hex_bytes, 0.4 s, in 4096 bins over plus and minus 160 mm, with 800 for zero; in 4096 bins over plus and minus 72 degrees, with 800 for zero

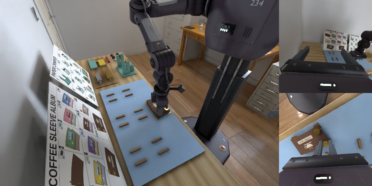R 86 519 471, 0 100 0, 4 0 -100, 20. L 365 301 187, -98 7 -16, -17 -14 98, 110. Base. Camera 571, -2 64 77, 100 3 0

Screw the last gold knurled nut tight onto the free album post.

8077FC836800800800E49800800800800800800000800800800
